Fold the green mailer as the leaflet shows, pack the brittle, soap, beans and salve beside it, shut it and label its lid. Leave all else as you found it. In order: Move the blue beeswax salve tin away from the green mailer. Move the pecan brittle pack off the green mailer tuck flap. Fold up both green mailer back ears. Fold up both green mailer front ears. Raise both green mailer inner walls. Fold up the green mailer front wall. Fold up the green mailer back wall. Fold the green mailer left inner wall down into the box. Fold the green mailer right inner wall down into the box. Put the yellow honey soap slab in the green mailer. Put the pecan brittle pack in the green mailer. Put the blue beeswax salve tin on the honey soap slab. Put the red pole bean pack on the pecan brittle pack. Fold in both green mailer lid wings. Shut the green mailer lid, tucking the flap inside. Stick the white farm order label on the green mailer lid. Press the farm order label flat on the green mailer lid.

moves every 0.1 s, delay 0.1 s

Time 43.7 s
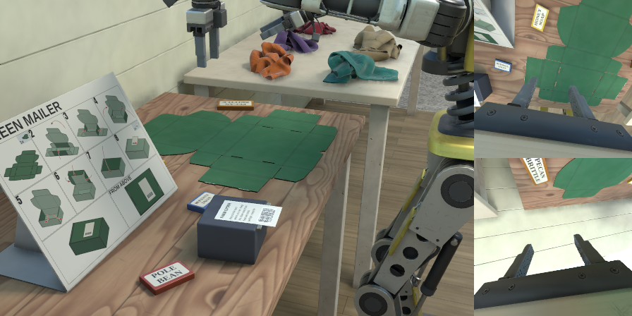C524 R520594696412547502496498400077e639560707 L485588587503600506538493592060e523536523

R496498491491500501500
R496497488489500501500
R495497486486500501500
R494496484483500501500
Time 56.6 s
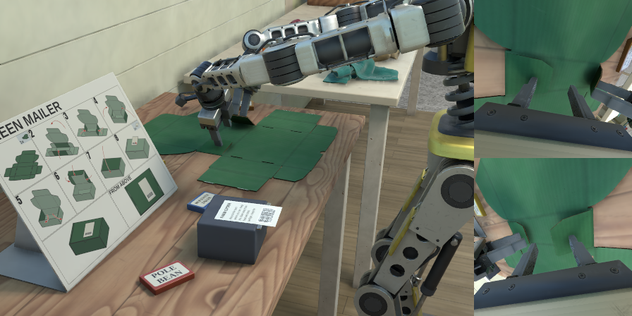C524 R502644643480587455533549581059e583582674 L493647621519587546533451580060e527577543

R498511495 L501504500
R500500501e499496502 L500497497e497495496
R502489506502500499500 L499490494499500500500
R503485512507500497500 L496485490494500503500
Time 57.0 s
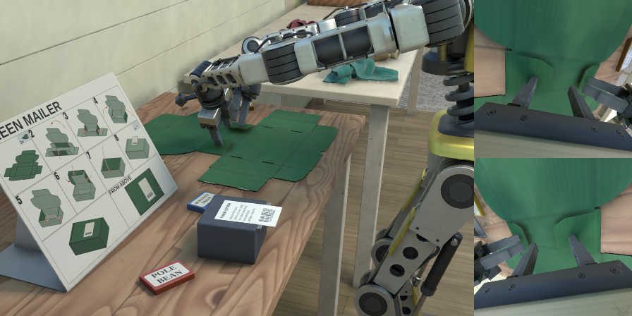C524 R502645643481587455533548581059e583581674 L492645620519587545533451581060e526575542

R505487514511500495500 L494485487489500504500
R506492515514500493500 L493490485485500504500
R506496516514499491500 L493495484483501503500
R506499518513499489500 L492499483483501502500
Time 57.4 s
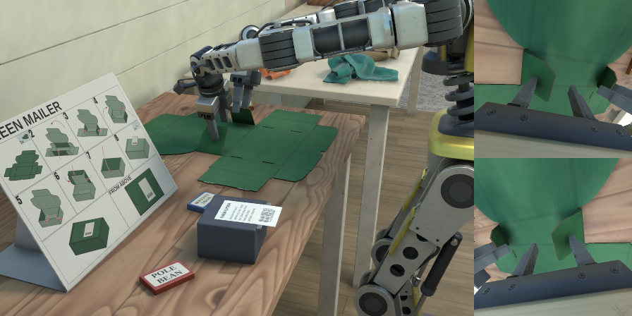C524 R504641649490596472537530588059e580575674 L490641614514595527536470588060e524568544

R506501520512499489500 L490500482483501501500
R506501519512499489500 L490501481483501500500
R506501518512499489500 L491500483484501500500
R504500515509499491500 L493501486487501500500
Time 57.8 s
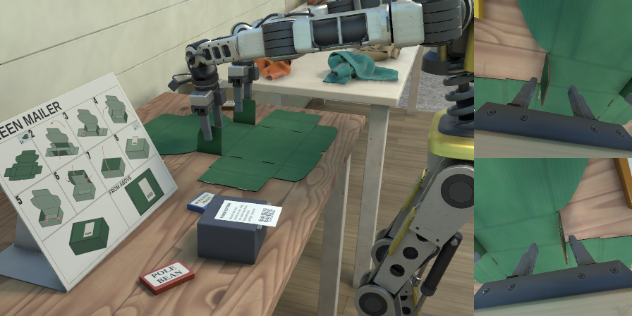C524 R507641658507599489539507592059e574571666 L486641606513599503538492592060e527567555

R503500510506499494500 L495500490491501500500
R502500506504500497500
L499500498
hold
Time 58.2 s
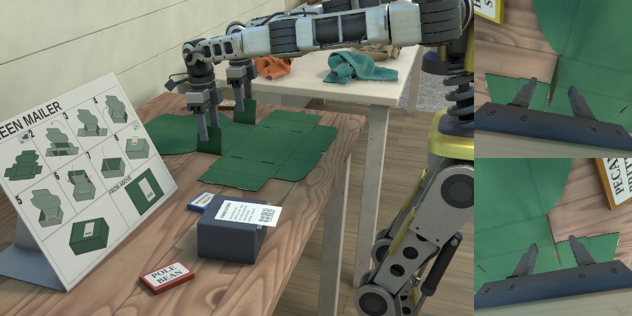C524 R508641661513599495538499592059e571570662 L484641603513599495538500592060e529567560

hold
hold
hold
R500500499500500500460 L500500500500500500460
R500500500500500500460 L500500500500500500460
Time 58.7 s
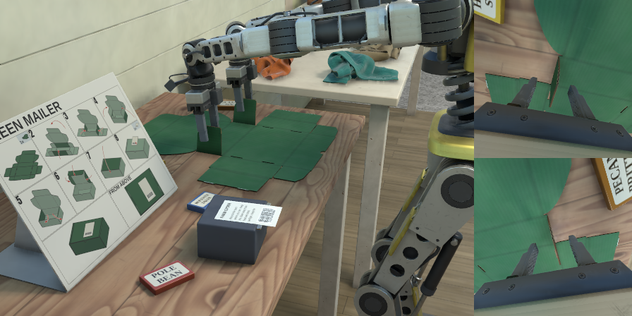C524 R508641660512599495538500592045e571570662 L484641603513599495538500592048e529567560

R500500500500500500460 L500500500500500500460
R500500500500500500480 L500500501500500500480
hold
L500500499
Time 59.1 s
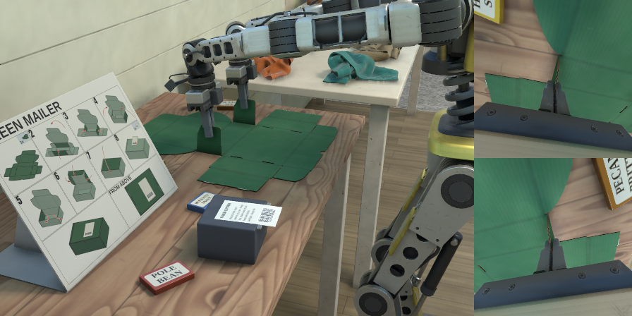C524 R508641660512599495538500592002e571570662 L484641603513599495538499592002e529567560

R500499501501500502500 L499500499500500503500
R502498500502500505500 L500499499501500506500
R505498499504500509500 L503498498503500510500e484485464
R507497498506500513500e522496539 L506497496505500514500
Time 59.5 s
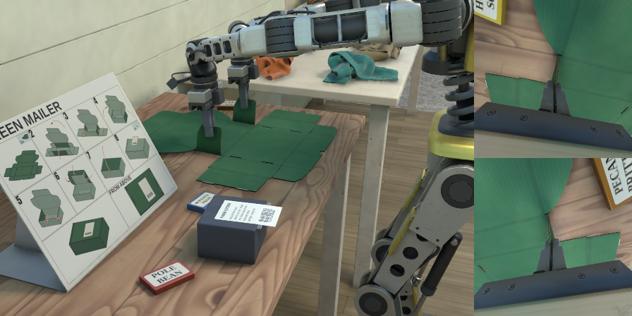C524 R508640660505600498539500592002e576570670 L485640603505600497539500592002e525564551

R509497497507500515500e525494537 L508497495507500516500
R510497497507500516500 L509497495507500517500
R510498497507500517500 L509498495507500518500
R510499498508500517500 L509499495507500518500
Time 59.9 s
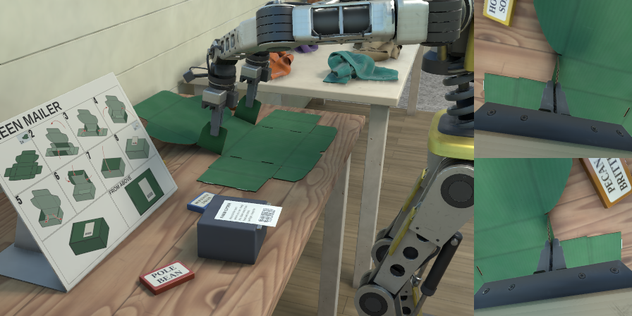C524 R512639658481598508539500592002e586569684 L489639602482598508539500592002e521556535

R510500497508500517500 L509499495507500518500
R510500497508500517500 L509500495507500518500
R510501497508500518500 L509501495507500518500e500497488
R510502498508500518500e515508509 L508502496507500518500e501504490
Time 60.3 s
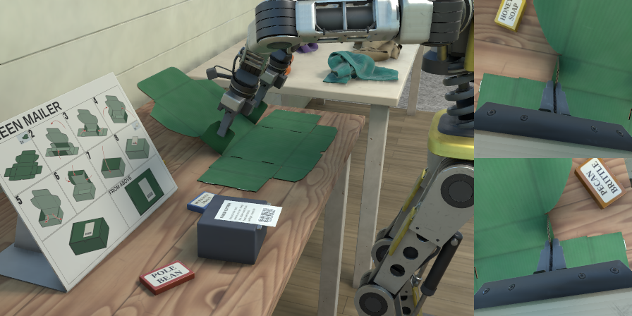C524 R516638656456588518538500592002e594570690 L493638600457588518539500592002e521554527

R509503498508500517500 L508502496507500518500
R509504498508500517500 L508503496507500518500
R509504497508501518500 L508503496507500519500
R509505497508501517500 L508504496506500518500
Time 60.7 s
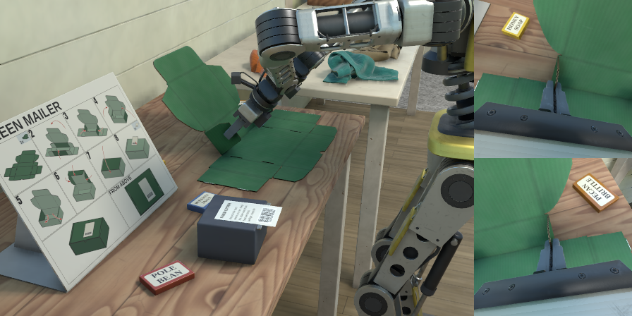C524 R520639655435571527538500592002e600576692 L497639598436571528539500592002e522561523

R508506498507500517500 L507505496506500518500e504523501
R508507498507500517500 L507505496507500518500e505525502
R508506498507500516500 L507505497506500516500e507528499
R506505498506501512500 L506504498505499513500e508527497
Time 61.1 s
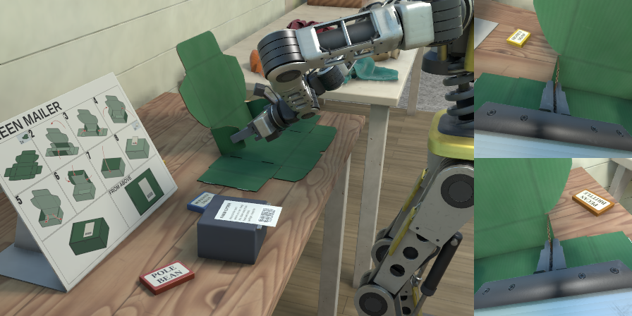C524 R524641653419549533538500593002e604585691 L500641597420550534539500592002e524572523

R504504499504501508500 L504502499503499508500e506518498
L501501499502500504500e503508500
R500501501500500500500 L499500500500500500500
R497500502498500495500 L497498501498500496500
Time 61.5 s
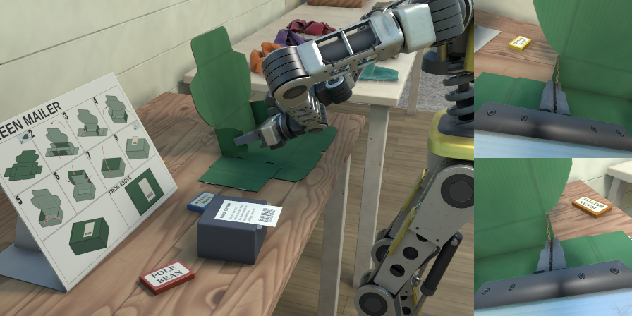C524 R525641653416542535538500592002e605587689 L501642596417543535539500592002e526576522

R495499503497501491500 L495498501496499492500
R493498504496501487500e491484504 L493497502495500488500
R492498505494500484500 L492497503494500485500
R492498505493500483500 L491497503493499484500
